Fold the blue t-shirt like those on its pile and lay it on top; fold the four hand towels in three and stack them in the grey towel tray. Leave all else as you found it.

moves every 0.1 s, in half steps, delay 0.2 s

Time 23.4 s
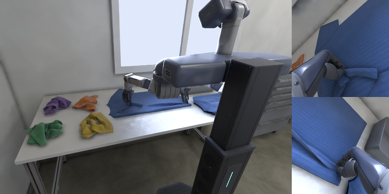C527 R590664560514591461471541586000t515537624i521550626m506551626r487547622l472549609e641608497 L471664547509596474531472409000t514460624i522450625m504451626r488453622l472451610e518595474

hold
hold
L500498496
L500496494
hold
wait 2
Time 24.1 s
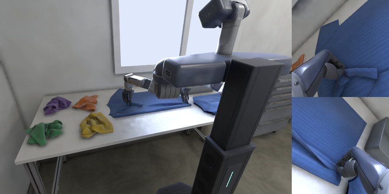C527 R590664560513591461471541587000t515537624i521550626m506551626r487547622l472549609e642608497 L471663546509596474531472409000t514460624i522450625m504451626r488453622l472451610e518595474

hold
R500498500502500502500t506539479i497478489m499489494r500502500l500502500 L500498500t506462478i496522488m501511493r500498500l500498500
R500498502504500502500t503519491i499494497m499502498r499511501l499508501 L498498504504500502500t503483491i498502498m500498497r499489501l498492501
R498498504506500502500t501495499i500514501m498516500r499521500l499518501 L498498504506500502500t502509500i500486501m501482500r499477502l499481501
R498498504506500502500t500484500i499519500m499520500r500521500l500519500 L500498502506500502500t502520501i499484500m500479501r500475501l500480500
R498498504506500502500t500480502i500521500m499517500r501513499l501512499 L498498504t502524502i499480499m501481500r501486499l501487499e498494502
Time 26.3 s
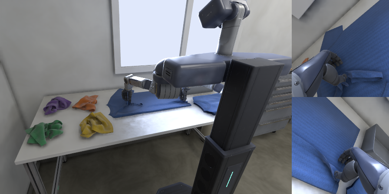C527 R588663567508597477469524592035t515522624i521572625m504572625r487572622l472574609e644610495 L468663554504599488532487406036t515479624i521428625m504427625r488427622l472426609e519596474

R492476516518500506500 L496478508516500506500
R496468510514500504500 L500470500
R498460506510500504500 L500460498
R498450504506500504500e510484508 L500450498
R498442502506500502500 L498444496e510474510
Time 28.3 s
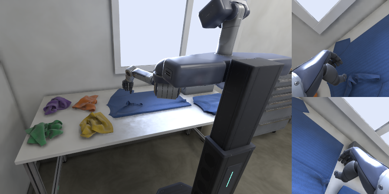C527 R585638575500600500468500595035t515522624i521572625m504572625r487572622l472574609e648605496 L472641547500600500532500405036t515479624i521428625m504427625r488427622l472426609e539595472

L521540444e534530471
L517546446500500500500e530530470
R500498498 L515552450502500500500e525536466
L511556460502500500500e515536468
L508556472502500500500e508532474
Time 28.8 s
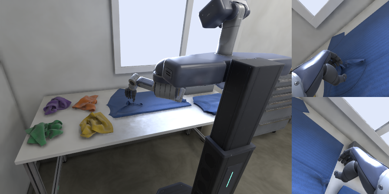C527 R585638575500600500468500595035t515522624i521572625m504572625r487572622l472574609e648605496 L478652532500600501532501405036t515479624i521428625m504427625r488427622l472426609e549605463

L502546490e498520486
L498534506
L496516508
L498504502
hold
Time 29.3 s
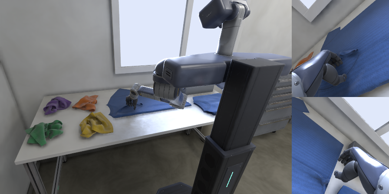C527 R585638575500600500468500595035t515522624i521572625m504572625r487572622l472574609e648605497 L479665528500600502532502405036t515479624i521428625m504427625r488427622l472426609e549610459

hold
L494498508
L488498520
L483498532
L481500540
L479498544
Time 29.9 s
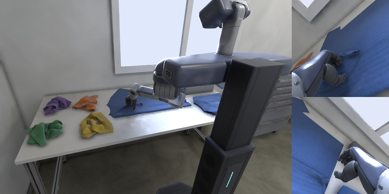C527 R585638575500600500468500595035t515522624i521572625m504572625r487572622l472574609e648605497 L478665532500600502532502405036t515479624i521428625m504427625r488427622l472426609e545609462

L477498544e462476527
L479498542
L481498540500500502500
L481498536
L483498534
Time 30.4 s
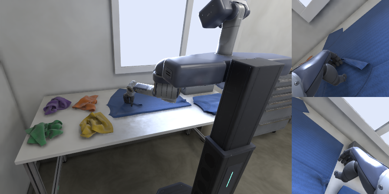C527 R585638575500600500468500595035t515522624i521572625m504572625r487572622l472574609e648605496 L472665544500600502532502405036t515479624i521428625m504427625r488427622l472426609e535603469

L487496532
L486498528
L488498524
L490498522
L492498520
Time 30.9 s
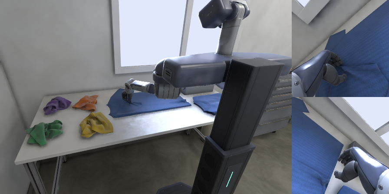C527 R585638575500600500468500595035t515522624i521572625m504572625r487572622l472574609e648605496 L467665554499600501532502405036t515479624i521428625m504427625r488427622l472426609e525600472

L492494516
L494480514
L496466512
L498458504
L500456498e506478510
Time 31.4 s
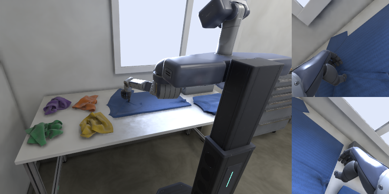C527 R585638575500600500468500595035t515522624i521572625m504572625r487572622l472574609e648605496 L465662560499600502532502405036t515479624i521428625m504427625r488427622l472426609e519596474

L502458496498500500500
L502458496
L504460494
L506462492
L506470490498500498500
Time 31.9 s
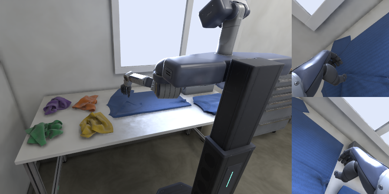C527 R585638575500600500468500595035t515522624i521572625m504572625r487572622l472574609e648605496 L466651560499600501532501405036t515479624i521428625m504428625r488427622l472426609e523592475

L504480490
L500488494
hold
hold
L500500496
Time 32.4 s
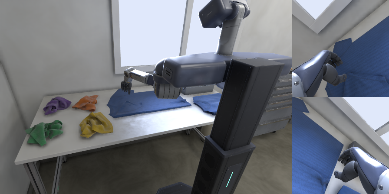C527 R585638575500600500468500595035t515522624i521572625m504572625r487572622l472574609e648605496 L467645559500600500532500405036t515479624i521428625m504428625r488427622l472426609e525590476

R500500496i500501500r500499500l500499500
R502510494502500500500t500506499i500498500m500498500 L502506494
R502522492t500501500i500499500m500499500 L502516490502500500500
R504534488502500502500t500508499i500496500m500498500 L502526488
R506546484502500502500t500498501i500500501m499500500e508524480 L502532486502500502500
R506550484 L504534486
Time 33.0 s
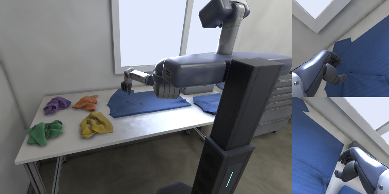C527 R585641574500600501468499595031t515525624i521570625m504570625r488571622l472573609e649608494 L467648558500600501532501405036t515479624i521428625m504427625r488427622l472426609e526593475

R506548484504500500500i500501500m500501500 L504534484502500500500e506514494
R504540486 L502526486504500500500
R502528490 L504520490
R502514494 L502510494
hold
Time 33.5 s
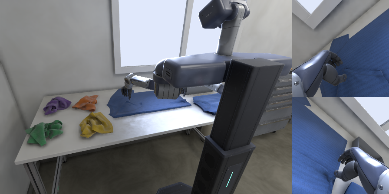C527 R587654571499600503468497595032t515523625i521570625m504571625r488571622l472573609e650615488 L468656555499600503532503405036t515479624i521428625m504427625r488427622l472426609e528597473

hold
hold
B502500500
B508500500
B517500500
B526500500
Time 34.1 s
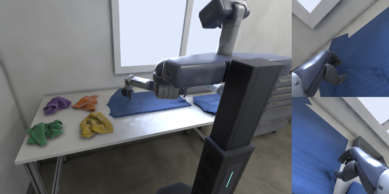C527 R587655571499600503468497595032t515523625i521570625m504571625r488571622l472573609e650615489 L468657555499600503532503405036t515479624i521428625m504428625r488427622l472426609e528597474

B534500500
B541500500
B546500500
B549500500
B550500500
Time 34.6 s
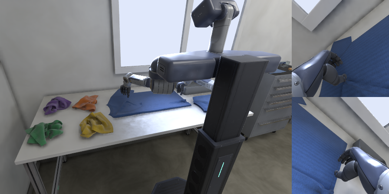C527 R581655588499600503468497595032t515523625i521570625m504571625r488571622l472573609e643615507 L462657572499600503532503405036t515479624i521428625m504428625r488427622l472426609e521597493

B550500500
B549500500
B546500500
B542500500
B535500499
